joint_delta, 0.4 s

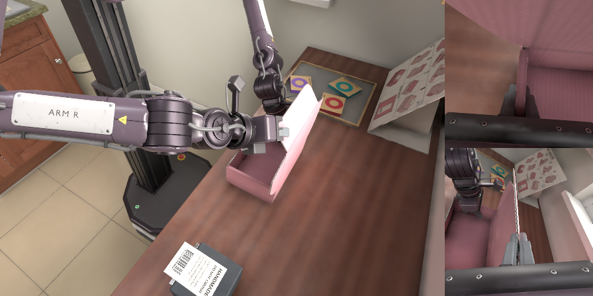R joints 24 49 -43 98 -36 3 -3, 531 -88 255, 41 76 -51, 80 -2 60, 2. L joints 28 27 -70 74 -13 -47 81, 509 109 21, 46 0 -89, -2 -100 -1, 9. Torso joints 926. Base. Camera 628 -494 679, -34 54 -77, 85 52 -1

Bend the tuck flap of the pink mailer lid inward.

R365483468481804604165498 L501502483500526509493499 B500500500
